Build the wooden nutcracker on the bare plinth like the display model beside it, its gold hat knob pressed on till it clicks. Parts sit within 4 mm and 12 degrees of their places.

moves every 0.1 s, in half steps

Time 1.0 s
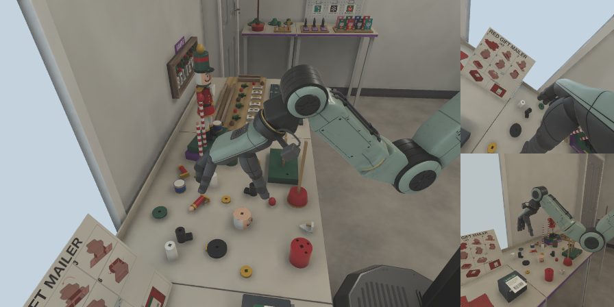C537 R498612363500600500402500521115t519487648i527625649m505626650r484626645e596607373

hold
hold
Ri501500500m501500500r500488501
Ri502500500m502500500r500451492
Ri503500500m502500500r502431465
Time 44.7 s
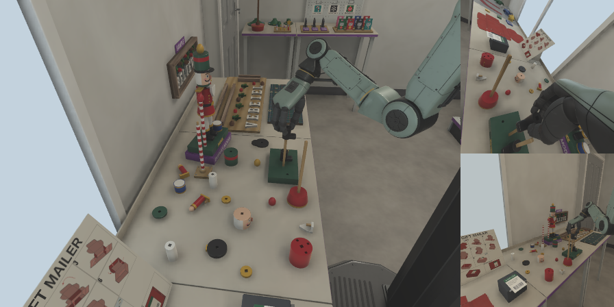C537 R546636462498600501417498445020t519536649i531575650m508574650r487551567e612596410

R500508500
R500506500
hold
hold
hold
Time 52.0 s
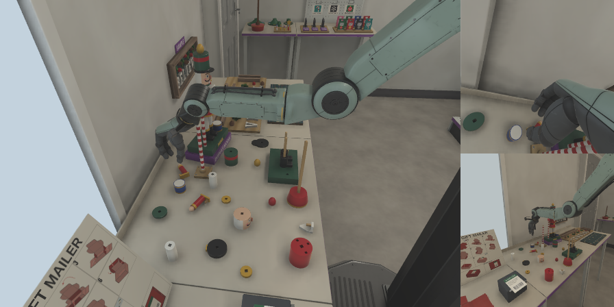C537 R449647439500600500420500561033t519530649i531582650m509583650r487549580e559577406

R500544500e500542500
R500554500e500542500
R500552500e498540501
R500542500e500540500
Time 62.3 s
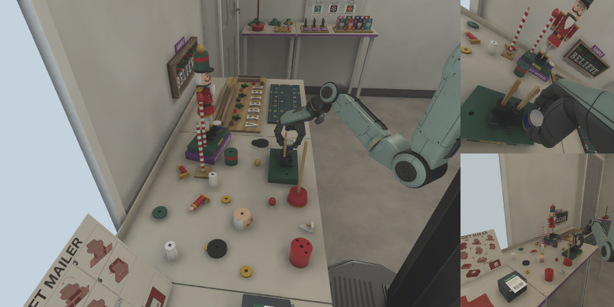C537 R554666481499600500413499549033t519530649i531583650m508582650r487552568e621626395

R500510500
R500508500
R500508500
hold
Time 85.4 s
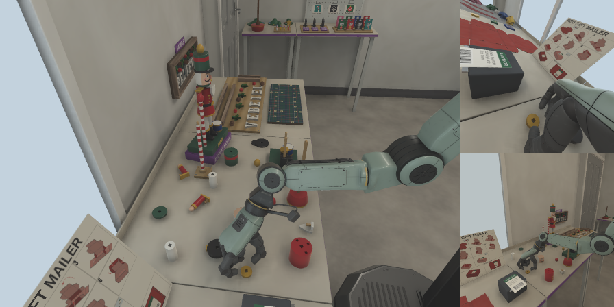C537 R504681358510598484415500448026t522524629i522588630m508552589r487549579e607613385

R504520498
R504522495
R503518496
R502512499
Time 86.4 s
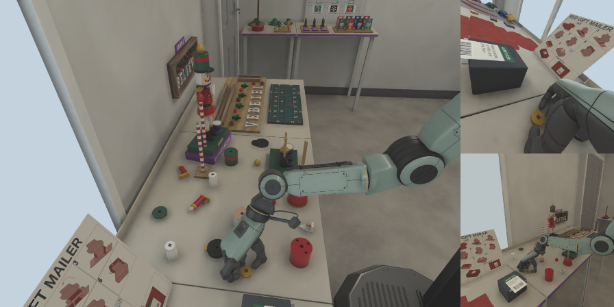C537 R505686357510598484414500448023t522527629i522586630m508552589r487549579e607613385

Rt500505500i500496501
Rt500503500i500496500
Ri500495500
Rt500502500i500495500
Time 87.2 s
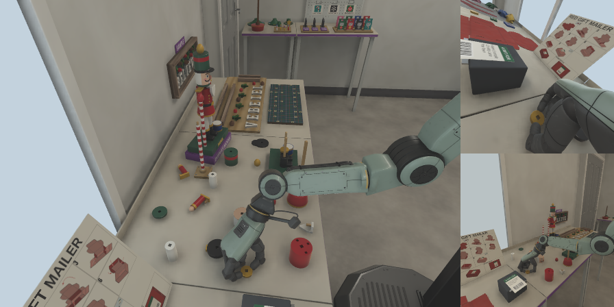C537 R505686357510598484414500448014t522532628i523578630m508552588r487549578e607613385

R500494500t501513495i502488494m500500496
R500484500t501515495i502486494m500500496r500500497
R500478500m500500496r500500497
R500474500t501510496i502489496m500500496r500500497
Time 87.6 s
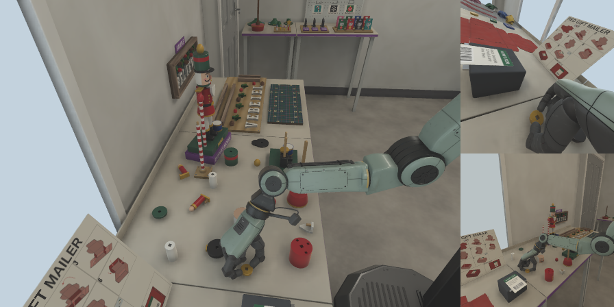C537 R505682357510598484414500449014t522533629i523578630m508552582r487549574e608613385

R506474506500504500500t500506497i501493498m500500496r500501497
R512476518500508500500m500500496r500501497
R520472537500510500500t500507497m500500497r500501497
R527460558500510500500t500506497m500501497r500501497
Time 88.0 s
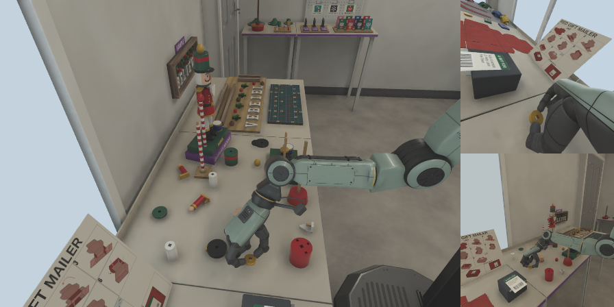C537 R509676363508598484411500454013t523533629i523578631m508553578r487550570e613616386

R531452574500510500500i501492497
R533448585502508499500t500508497i502491496r499501498
R528448589502506499500t500509496i502489495m500501499
R523450592t500511495i502488494
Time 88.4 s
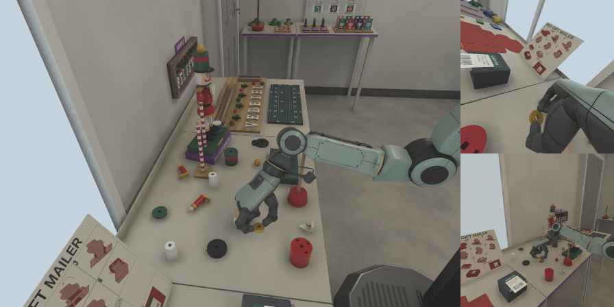C537 R515664382506598484409499459014t523533629i523578631m508554576r486551567e621619390

R524454594501502497500t500513495i502487494
R522456595t501514494i503485493
R522458598
R521460600499502498500
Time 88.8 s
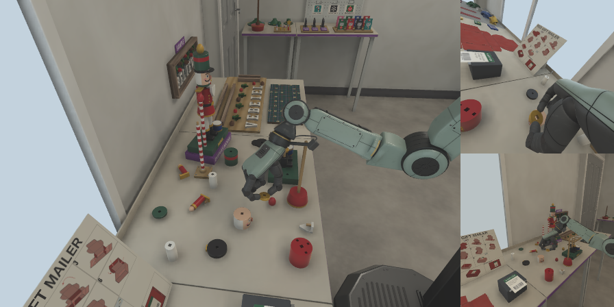C537 R521655402507598483408500460014t523533629i524578631m508554575r486551567e621618397

R519462601
R519464601
R522470602
R524472603
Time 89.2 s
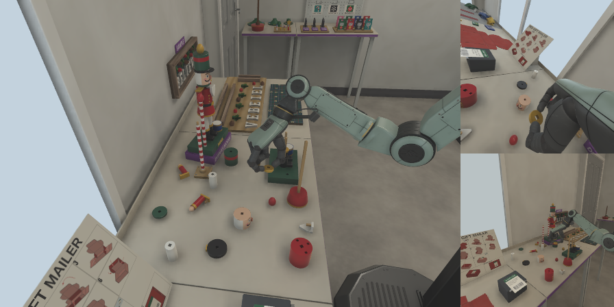C537 R526647425507598483408499461014t523533629i524578631m508554575r486551567e619616406

R526476602t500512494i502487494
R528480601t500511495i502489495
R531486602t500512494i502488494
R535492602499502498500t500510495i502489495
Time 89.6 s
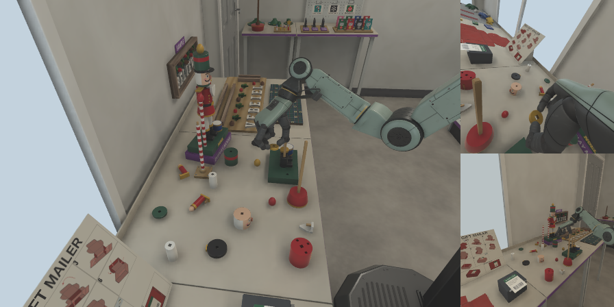C537 R533644447507598483408500461014t523533629i523578631m508554575r486551567e617611417

R538494593t500509496i502490496r500501500
R538498582502502499500t500510495i502489495
R533502564502504499500t499509496i501490496
R523504542t499508496i501491496
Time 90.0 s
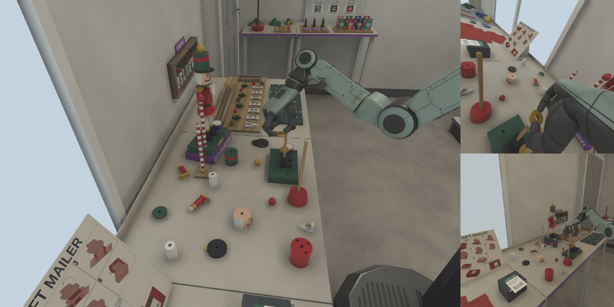C537 R541644464507598482407500464014t523533629i523578631m508554575r486552567e619608427

R512504523500502500500t499506497i501493497
R505502509
R501500502502502499500
hold
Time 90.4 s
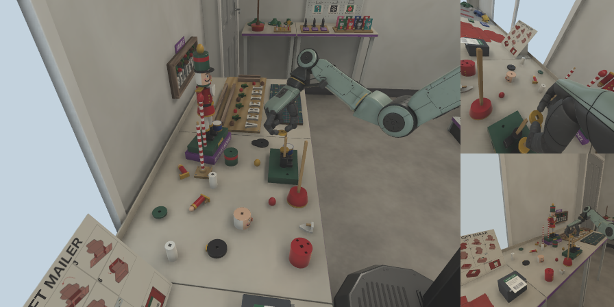C537 R542644466507598482406500465014t523533629i523578631m508554575r486552567e619607428

hold
hold
hold
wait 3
R503498496502496499500
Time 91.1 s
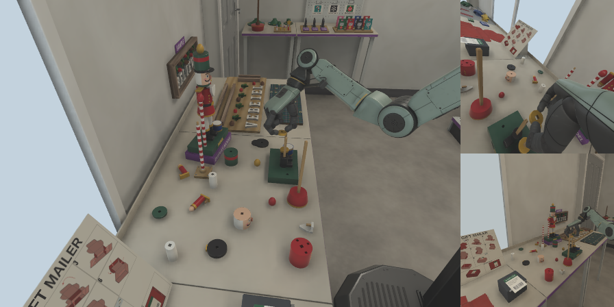C537 R542644466507598482407500464014t523533629i523578631m508554575r486552567e619607428

R507498492505492497500
R510500490510488497500
R513500486510484497500
R511500487508486498500
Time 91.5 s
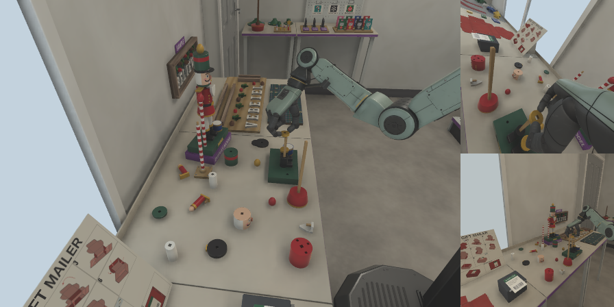C537 R544644463510599490411505455014t523533629i523578631m508554575r486552567e619608426

R509502491508490498500
R506504494505492497500
R503506496502496499500
R502508499
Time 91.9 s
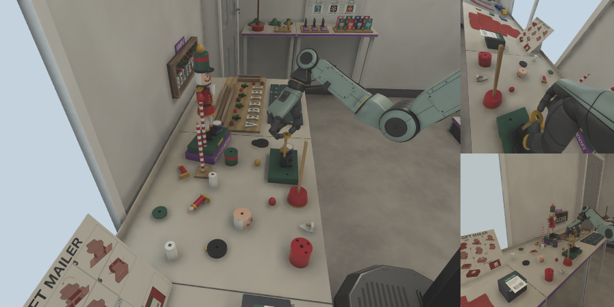C537 R545645462512599493413507452014t523533629i523578631m508554575r486552567e619609425

R500510500
R500510500
R500508500
R500506500
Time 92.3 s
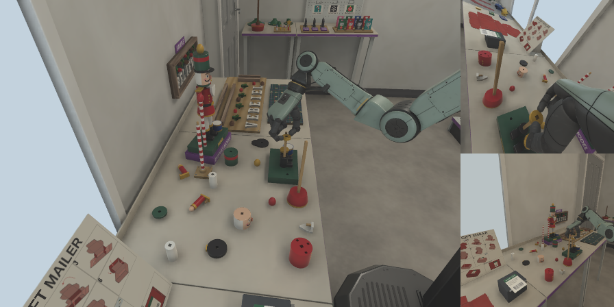C537 R546647463512599493413507452014t523533629i523578631m508554575r486552567e620609424

R500502500
hold
hold
R500510500
R500522500
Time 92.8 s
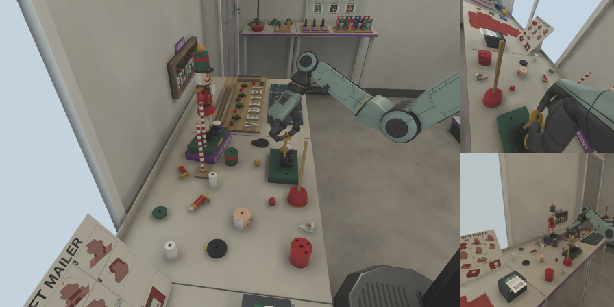C537 R546648463512599493413507452014t523533629i523578631m508554575r486552567e620609424

R500536500
R502546499
R502554499
R500554500
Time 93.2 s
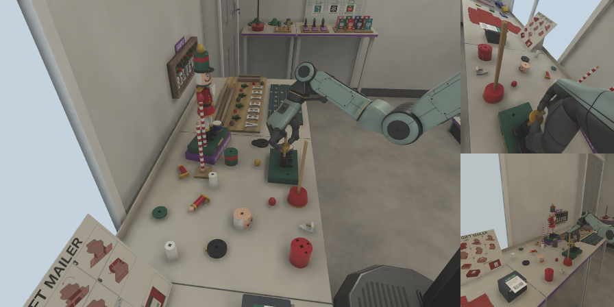C537 R546658463512599493413507452014t522533629i523578631m508554575r486552567e621610423

R500546500t500507497i502491496
R500536500t500509496i502490495
R500524500t500507497i502491496
R500516500t499505497i501493497
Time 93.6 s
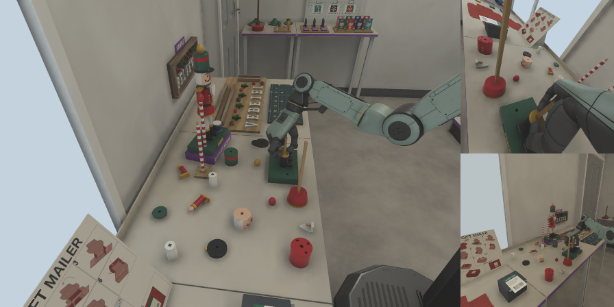C537 R546666463512599493413507452014t522533629i523578631m508554575r486552567e621611423

hold
hold
hold
Rt500503499i501496499
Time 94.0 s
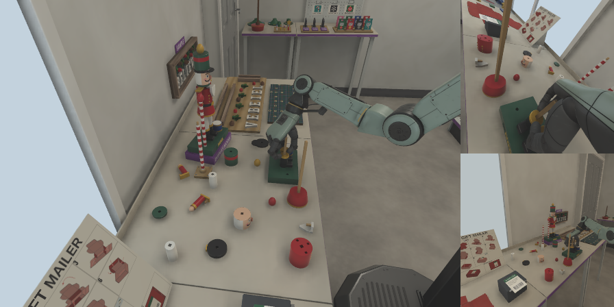C537 R546667463512599493413507452014t522533629i523578631m508554575r486552567e621611423

Rt501500500i500499500
Rt500499500i500501500
hold
Rt500498500i500502500
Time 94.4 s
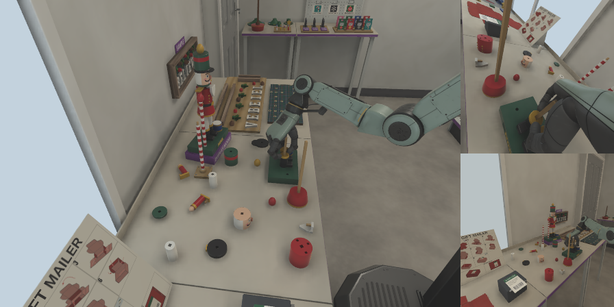C537 R546667463512599493413507452015t522532629i523579631m508554575r486552567e621611423

Rt500498500
Rt500495500i499505500m500499502r500499502
Rt500496500i499505500m500499507r501497506
Rr501497508
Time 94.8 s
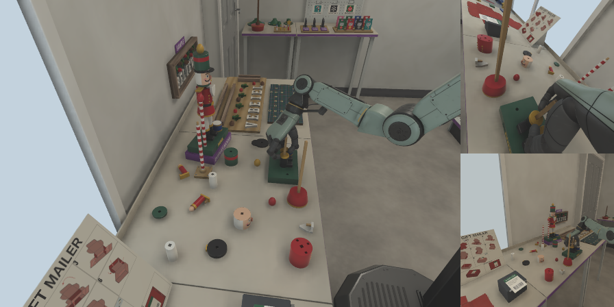C537 R546667463512599493413507452022t522527629i522584631m508553580r486550571e621611423

Rm500500507r500498508
Ri500500499m500500507r500499506
Rm500499506
R500494500r500500502
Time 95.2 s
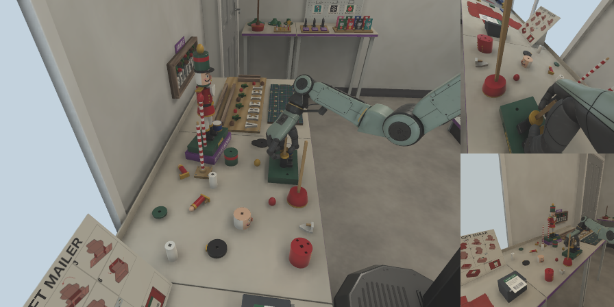C537 R546667463512599493413507452022t522527629i522585630m508552588r487548579e621611423

R498482501m500500502
R496466500
R494450501
R493440504
